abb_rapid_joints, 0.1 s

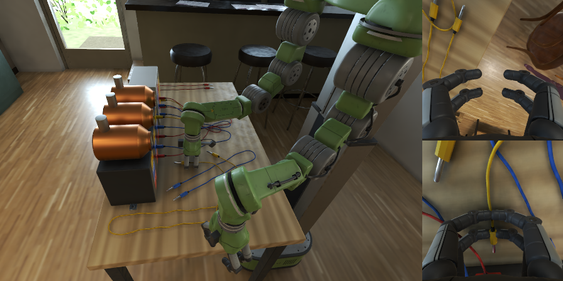R joints -28 -2 46 58 135 125 78, 482 11 0, 3 0 -100, 7 100 0, 0, tips 19 -6 129, 18 3 129, -18 11 129, -18 -11 129. L joints 31 -21 77 57 120 148 28, 420 401 99, 0 0 -100, -49 87 0, 34, tips 18 25 131, 18 -25 131, -18 -25 130, -18 25 131. Torso joints 703. Base. Camera 519 620 672, -14 -74 -66, -99 13 6
T_ROB_R: MoveAbsJ [-28.0,-2.0,46.3,57.5,135.3,124.6,78.2], vmax, fine, tool0;
T_ROB_R: g_MoveTo 0.0;
T_ROB_R: Set_thumb [18.7,-5.7,128.7];
T_ROB_R: Set_index [18.4,3.3,129.3];
T_ROB_R: Set_middle [-18.4,11.5,128.9];
T_ROB_R: Set_ring [-18.4,-11.0,128.7];
T_ROB_L: MoveAbsJ [30.9,-20.9,76.5,57.2,119.6,148.3,27.9], vmax, fine, tool0;
T_ROB_L: g_MoveTo 33.5;
T_ROB_L: Set_thumb [18.2,24.5,131.0];
T_ROB_L: Set_index [18.4,-25.0,130.6];
T_ROB_L: Set_middle [-18.4,-24.7,130.4];
T_ROB_L: Set_ring [-18.4,24.6,130.7];
Set_torso [702.5];
Set_base [0.0,0.0,0.0];

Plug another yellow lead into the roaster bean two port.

T_ROB_R: MoveAbsJ [-29.5,-7.9,51.0,61.6,132.4,129.2,76.8], vmax, fine, tool0;
T_ROB_R: g_MoveTo 0.5;
T_ROB_R: Set_thumb [18.6,12.5,114.3];
T_ROB_R: Set_index [18.4,-25.5,103.7];
T_ROB_R: Set_middle [-18.4,-18.6,105.9];
T_ROB_R: Set_ring [-18.4,18.5,105.0];
T_ROB_L: MoveAbsJ [30.9,-21.1,76.6,57.3,119.6,148.3,27.8], vmax, fine, tool0;
T_ROB_L: g_MoveTo 33.2;
T_ROB_L: Set_thumb [18.3,24.4,131.0];
T_ROB_L: Set_index [18.4,-25.6,131.0];
T_ROB_L: Set_middle [-18.4,-24.8,130.4];
T_ROB_L: Set_ring [-18.4,24.4,130.7];
Set_base [0.2,0.0,0.0];
